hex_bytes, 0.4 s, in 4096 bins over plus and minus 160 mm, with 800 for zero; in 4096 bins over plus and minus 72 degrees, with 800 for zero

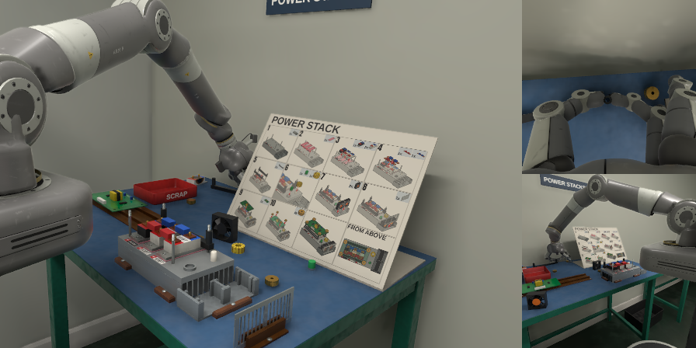R -6 363 1271, 45 85 28, 60 -5 -80, 6, tips 0 -18 157, 30 105 172, 0 11 159, -30 101 174. Base. Camera 391, 1 24 97, 100 -6 0

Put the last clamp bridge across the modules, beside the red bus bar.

88B7C64A080D7C974DFFF8008008008007998318008008008007DB80F800800800
